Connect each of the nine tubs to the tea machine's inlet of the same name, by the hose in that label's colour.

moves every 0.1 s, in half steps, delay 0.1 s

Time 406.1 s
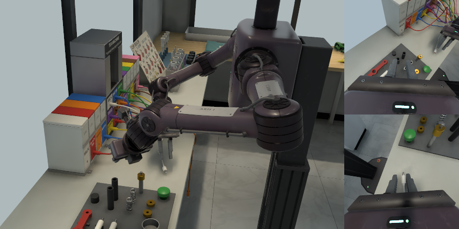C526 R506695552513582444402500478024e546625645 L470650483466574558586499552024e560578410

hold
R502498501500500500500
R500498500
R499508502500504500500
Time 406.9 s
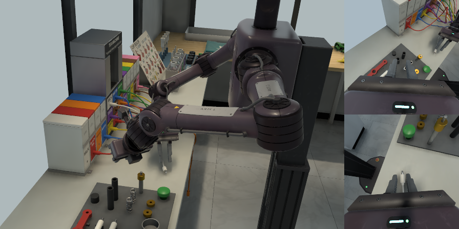C526 R505699552511582444402500480024e547626644 L470650483466574558586499552024e560578410

R499532502
R500522500
R503514502
R503506502
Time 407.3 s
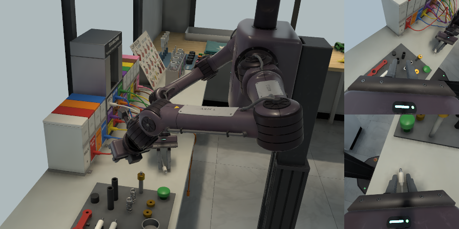C526 R504706552510582444402500483024e547629642 L470650483466574558586499552024e560578410

hold
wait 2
R502500501500500500476
hold
hold
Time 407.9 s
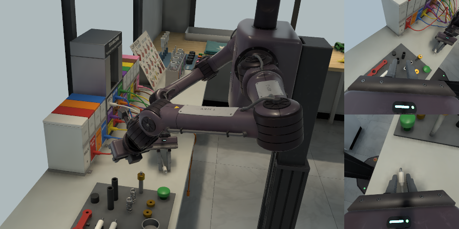C526 R504707552510582444402500483024e548629642 L470650483466574558586499552024e560578410

hold
hold
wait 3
R501482506
R498460511
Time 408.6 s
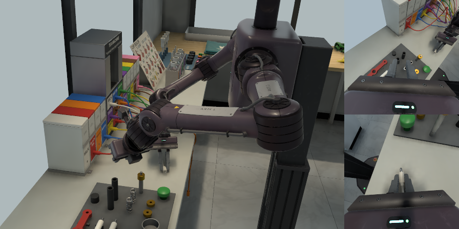C526 R504707552510582444402500483014e548629642 L470650483466574558586499552024e560578410

R491432515500504500500
R487416518500510500500
R477428511502522501500
R469456500501532498500
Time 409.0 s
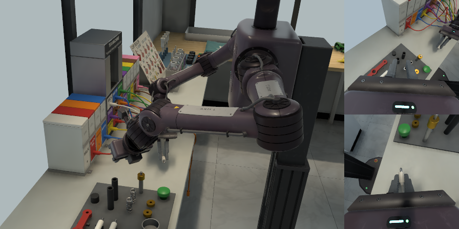C526 R502694555508582444401500487014e548625646 L470650483466574558586499552024e560578410

R466478491500536500500
R462492489500536500500
R463498487500536500500
R465498488502536501500
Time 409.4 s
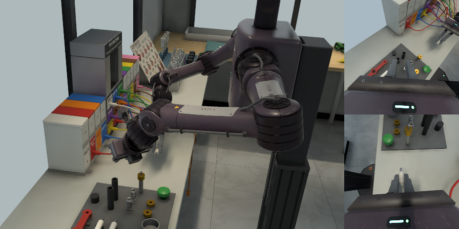C526 R494688554494583444401501512014e549625647 L470650483466574558586499552024e560578410

R467498489502536501500
R466498491500536500500
R464498490500536500500
R464500490502536501500
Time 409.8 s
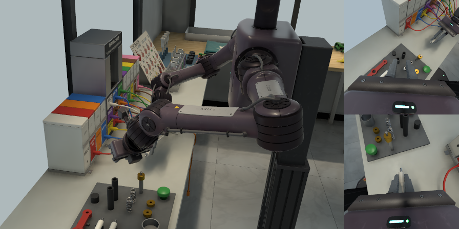C526 R486688551479583449408501539014e549628644 L470650483466574558586499552024e560578410

R466500491502536501500e488510478
R466498491500536500500
R466496491500536500500
R468498492501536498500
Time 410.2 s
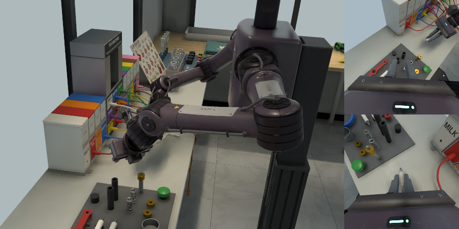C526 R478688548466584457422500563014e547630639 L470650483466574558586499552024e560578410

R468498492501536498500
R469498490502536501500
R468498492502536501500
R468496492500536500500
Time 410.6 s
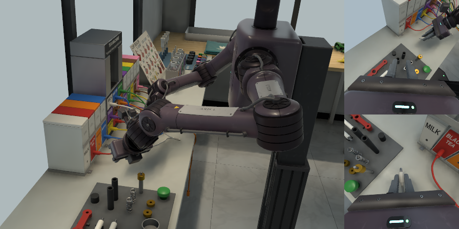C526 R470688546456584469442500582014e545634632 L470650483466574558586499552024e560578410

R469496493500536500500
R469498493501536498500
R468500492501536498500
R468500492500536500500
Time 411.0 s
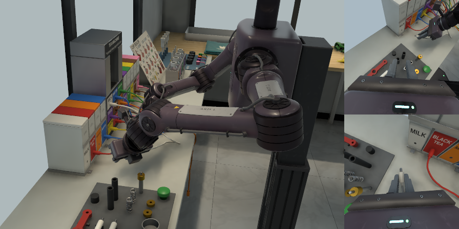C526 R463688544450585482467500594014e541637623 L470650483466574558586499552024e560578410

R464506497500536500500
R458514500500536500500
R449526506500536500500
R444536510500534500500e462478455
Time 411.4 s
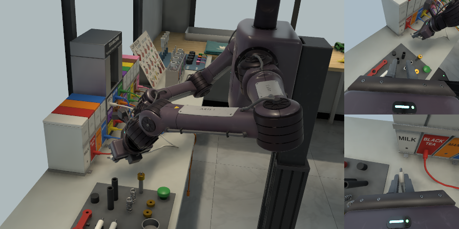C526 R454690543448585497494500600014e537638613 L470650483466574558586499552024e560578410

R454534509499526502500
R467524508501516503500
R487512506500508500500
hold
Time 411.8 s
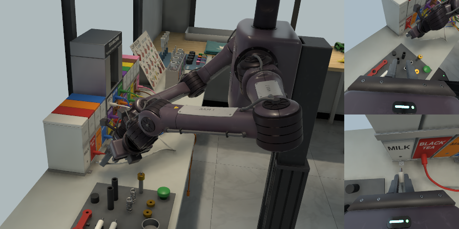C526 R443697544448585508514500599014e531634605 L469650483466574558586499552024e560578410

hold
hold
hold
hold
R502498501
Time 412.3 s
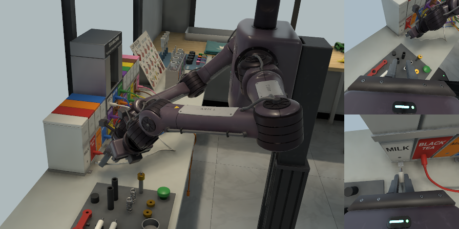C526 R443698545449585508515500599014e531634605 L470650483466574558586499552024e560578410

R501498503
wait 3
R489498503501500503500
R474496505501500506500
R471496505
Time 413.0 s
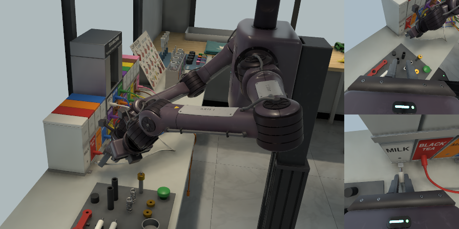C526 R442698545448585508515500599014e530633604 L470650483466574558586499552024e560578410

R476498504
R478496505
R480496506
R479498508
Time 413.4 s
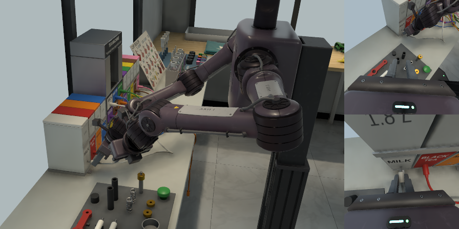C526 R435698545447584508515500599014e528631601 L470650483466574558586499552024e560578410

R474498508500500504500
R467498508
R461496509500502507500
R461496509499502509500
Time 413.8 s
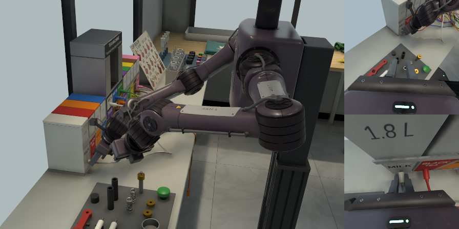C526 R433698546447584508514499599014e526629599 L471649483465574558586500552024e560578410

hold
hold
hold
R488498504497502505500
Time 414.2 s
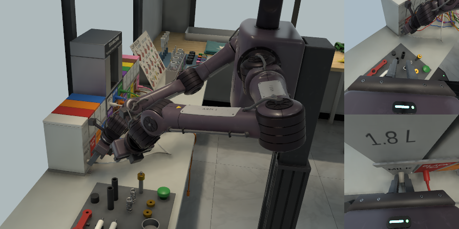C526 R432698546447584509515499599014e526628598 L471649483465574558586500552024e559578410

R503498502498502503500
R506498501499500502500
R506498501
hold
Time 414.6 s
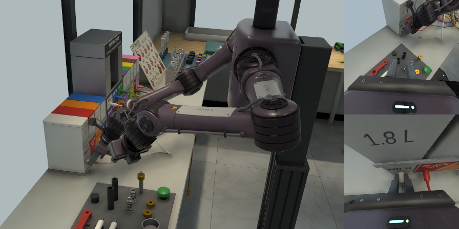C526 R432698546447584509515500599014e526630600 L469650483466574558586499552024e559578410

hold
R506498501500500500510
hold
R506498501
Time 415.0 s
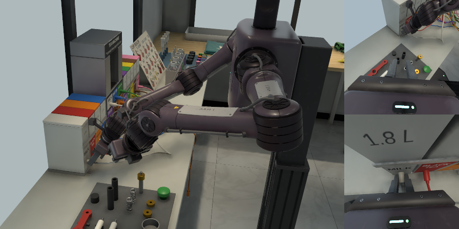C526 R432698546446584508515500599014e526630600 L469650483466574558586499552024e560578410

hold
hold
hold
hold
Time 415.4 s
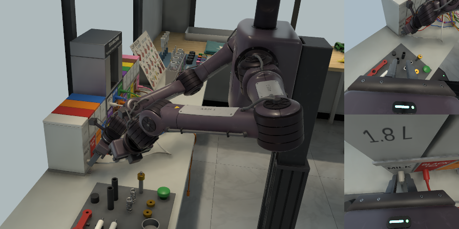C526 R433697546446584508515500599024e527630600 L470650483466574558586499552024e560578410

Re489488498
R503498499e478474501
Re473466498
Re473464495
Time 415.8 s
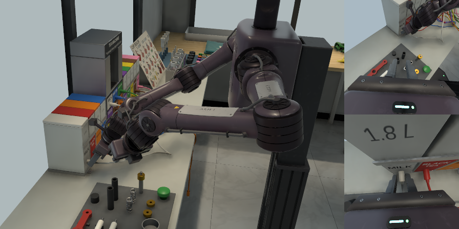C526 R433698546446584508515500599024e525628600 L470650483466574558586499552024e560578410

Re474462493
Re475462491
R505490503e480466495
R512476503500500500500e489480507
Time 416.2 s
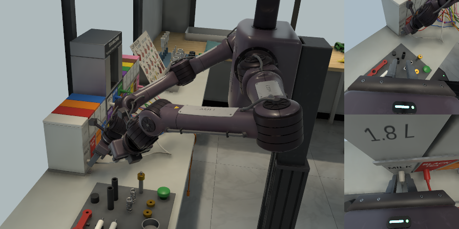C526 R433698546446584508515500599024e519620600 L470650483466574558586499552024e560578410

R523456500e496490518
R537432497e500496526
R544412494e502498523
R546404493e503502511
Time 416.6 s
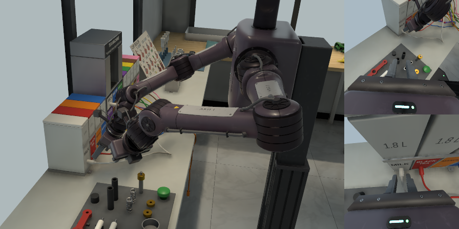C526 R438686545446584508515500599024e518617605 L470650483466574558586499552024e560578410

R549404497e503506502
R551406505500498500500e499498502
R550410519501492503500e476444527
R549428542501486503500e471404567
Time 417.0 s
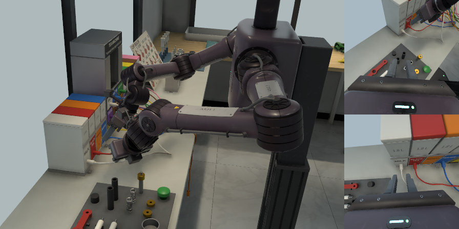C526 R449666545445583506513501599024e519617608 L470650483466574558586499552024e560578410

R552448565502484501500e491408595
R553468582502480501500e523444611
R552482591501474503500e555478621
R548490593500472504500e579492626
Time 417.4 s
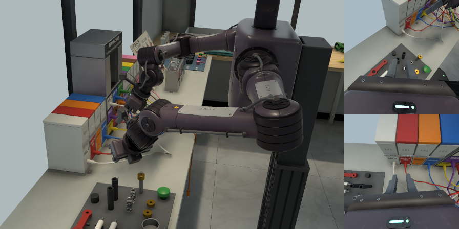C526 R459656560443582500499500600024e518601628 L470650483466574558586499552024e560578410

R547490592500472504500
R547490592500472504500
R547492592498472503500
R547492592498472503500
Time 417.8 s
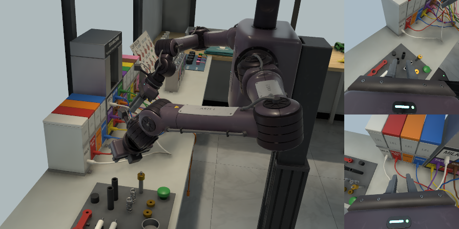C526 R469654580441580487478500598024e539598655 L470650483466574558586499552024e560578410

R546490594499472506500
R546492594499474506500
R546492594497474505500
R547492592497472505500
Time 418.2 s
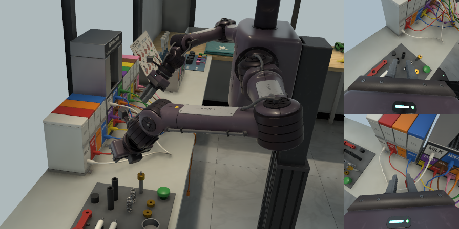C526 R479652600442577474458500591024e569591670 L470650483466574558586499552024e560578410

R546492594498472503500
R547492592498472503500
R545492584497474505500
R534494563498482503500
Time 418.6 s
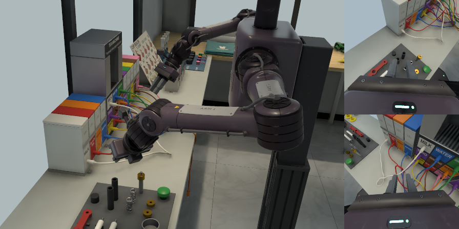C526 R489650620447575461440500580024e593579671 L470650483466574558586499552024e560578410

R523496540499488502500
R510498518
hold
hold
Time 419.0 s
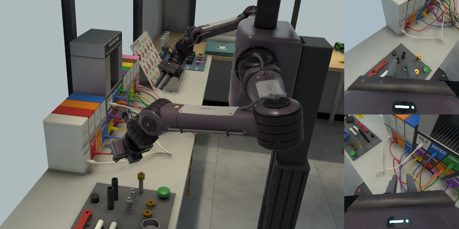C526 R492650628449574456434500575024e600575670 L470650483466574558586499552024e559578410

hold
R503498499
hold
B498498500
B495494500
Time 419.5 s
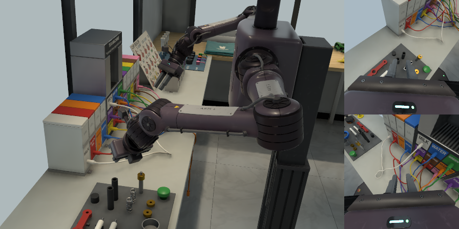C526 R492650628449574456434500575024e600575670 L470650483466574558586499552024e560578410

B489487500
B484480500
B478474500
B474469500
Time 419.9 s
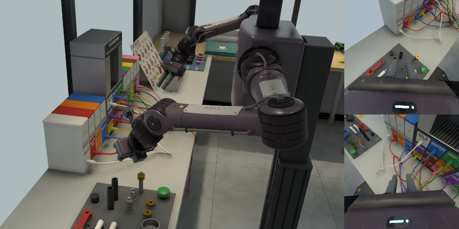C526 R497650631449574456434500575024e605575674 L474650487466574558586499552024e565578415

B469464500
B466459500
B463456500
B460453500
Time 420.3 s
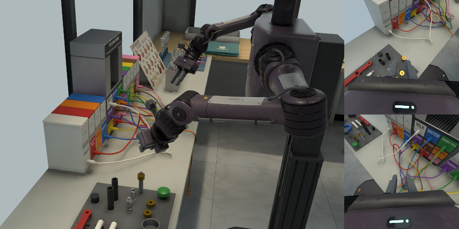C526 R513650645449574456434500575024e620575687 L490650500466574558586499552024e580578428

B457450500
B456448500
B456447499
B456446499
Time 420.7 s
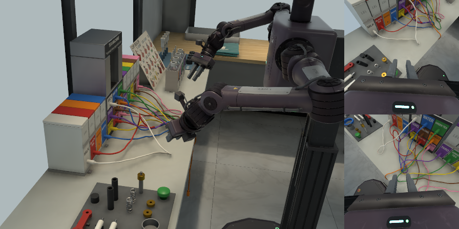C526 R534650664449574456434500575024e642575706 L512650519466574558586499552024e602578447

B456447500
B457449500
B459451500
B461454500
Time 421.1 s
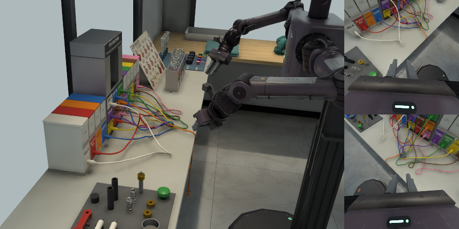C526 R557650685449574456434500576024e665575726 L535650540466574558586499552024e624578467

B464457500
B467461500
B472466500
B476472500
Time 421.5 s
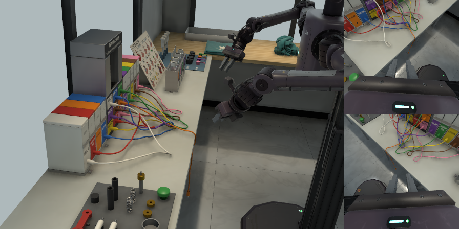C526 R577650702449574456434500576024e683575743 L554649557466574558586500552024e643578484

B481478500
B486484500
B492490500
hold
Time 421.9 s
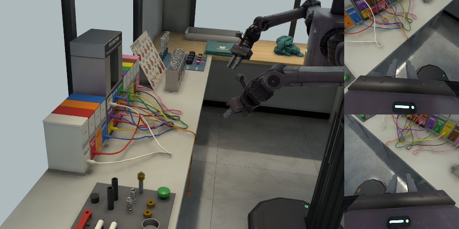C526 R587650710449574456434500576024e694575752 L564649566466574557586500552024e653578493

hold
hold
hold
hold
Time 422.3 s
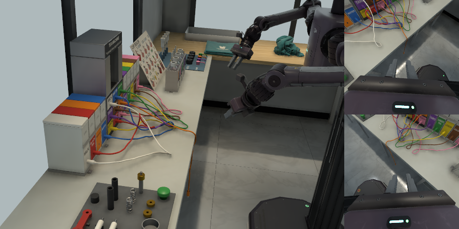C526 R587650711449574456434500575024e694575752 L564650566466574558586499552024e654578493

hold
hold
hold
hold
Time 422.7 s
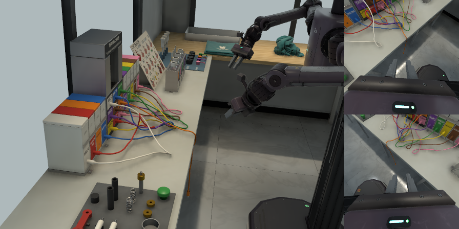C526 R588650711449574456434500576024e695575752 L565650566466574558586499552024e654578493

hold
hold
R503502499 L503502499
R503512499e497514501 L503510499e497514501
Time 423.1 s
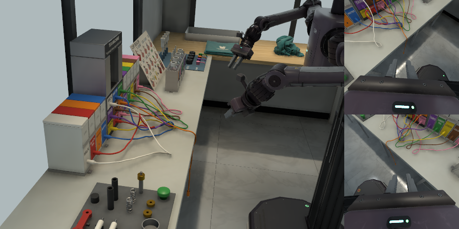C526 R587650711449574456434500576024e695575752 L564650566466574558586499552024e654578493

R503522499e497526501 L502520501e497526501
R502528501e499534502 L502528501e497532501
R502534501e497536501 L503536499e497534501
R503542499e494538501 L501544498e496536500
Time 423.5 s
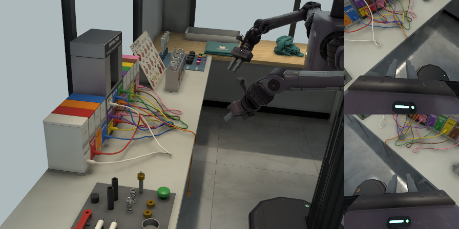C526 R588654711449574456434500576024e695580752 L565654566466574558586499552024e654583493

R503542499e494538501 L503542499e494536501
R501534498e497534501 L503534499e497534501
R502534501e497536501 L502534501e497536501
R504538500e497540501 L503538499e497540501
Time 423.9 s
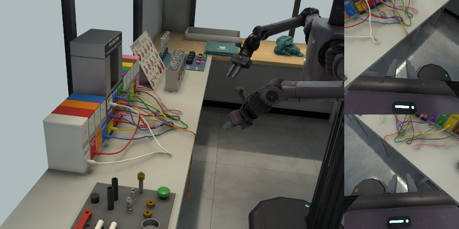C526 R587663711449574456434500575024e694587753 L565663566466574558586499552024e654590493

R503536499e497540501 L502534501e497538501
R501534498e497538501 L501532498e497536501
R500536500e497538501 L503538499e497538501
R502540501e497542501 L503540499e497542501
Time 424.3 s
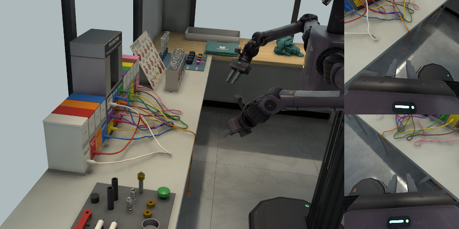C526 R588672711449574456434500575024e694596753 L565671566466574558586499552024e654599493

R503538499e500544500 L502538501e497544501
R503538499e500544500 L500538500e497544501
R503542499e497546501 L503542499e497546501
R500544500e497546501 L503544499e497544501
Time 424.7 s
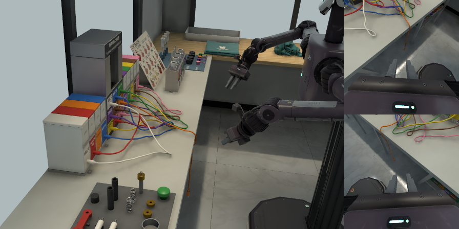C526 R588681711449574456435500576024e694605752 L565681566466574558586499552024e654608493

R500544500e497546501 L501544498e497544501
R503544499e497546501 L503544499e497546501
R503538499e500544500 L502538501e497544501
R503538499e497542501 L502538501e497542501
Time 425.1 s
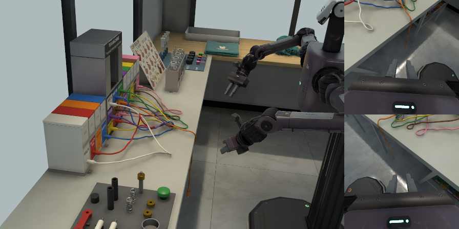C526 R587691711449574456434500576024e694615753 L565691566466574558586499552024e654618493

R502540501e497542501 L503540499e497540501
R502540501e497542501 L501540498e497540501
R503538499e497542501 L501540498e497542501
R503534499e497538501 L502534501e497538501
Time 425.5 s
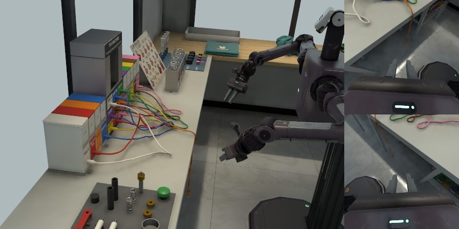C526 R588700711449574456434500576024e694624753 L565700566466574558586499552024e654627493

R501530498e497532501 L502528501e497532501
R500532500e497532501 L503532499e497530501
R502534501e497538501 L503536499e497536501
R502534501e500538500 L503534499e497538501
